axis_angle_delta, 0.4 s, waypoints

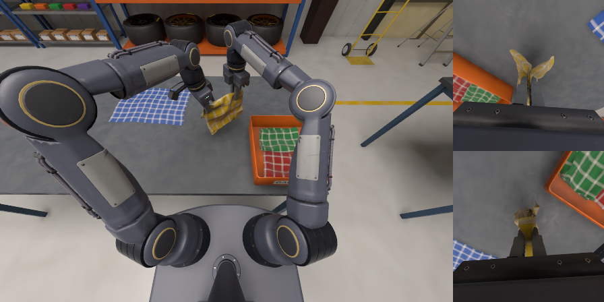R 594 -36 1019, -1 0 -100, -82 -58 1, 11. L 512 78 1020, 12 -17 -98, 82 58 0, 4. Base. Head 0 58. Camera 43 0 1452, 53 0 -85, 0 -100 0

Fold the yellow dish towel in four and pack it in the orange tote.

right position: -0.2 -2.8 0.7; rotation: 0.24 -0.50 -0.83 8.8; gripper: 0.6
left position: 2.3 -1.9 0.7; rotation: 0.40 -0.46 -0.79 9.2; gripper: 0.0
base: 0.0 0.0 0.0
head: 0.0 -0.1
